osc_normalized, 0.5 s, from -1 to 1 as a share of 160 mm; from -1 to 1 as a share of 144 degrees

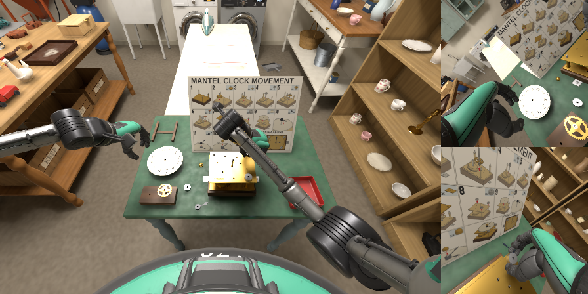R 466 -104 969, 1 1 -100, 46 -89 -1, 21, tips 15 26 125, 24 61 126, 6 64 126, -10 40 66, -21 39 60. L 427 252 1031, 1 1 -100, -97 25 0, 36, tips 15 -21 124, 23 -72 125, 6 -72 125, -10 -40 66, -22 -40 60. Base. Head 0 52. Camera 77 0 1488, 62 0 -78, 0 -100 0

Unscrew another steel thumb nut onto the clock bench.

[0.007, -0.005, 0.002, -0.003, -0.005, 0.377, 0.94, 0.002, 0.089, -0.022, -0.004, -0.019, -0.011, 0.000, -0.044, -0.012, 0.000, 0.000, -0.019, 0.005, -0.003, -0.015, 0.000, 0.000, 0.000, 0.000, 0.000, 0.000, 0.26, 0.000, 0.000, 0.000, 0.000, 0.000, 0.000, 0.000, 0.000, 0.000, 0.000, 0.000, 0.000, 0.000, 0.000, 0.000, 0.000, 0.000, 0.000, 0.000, 0.000]
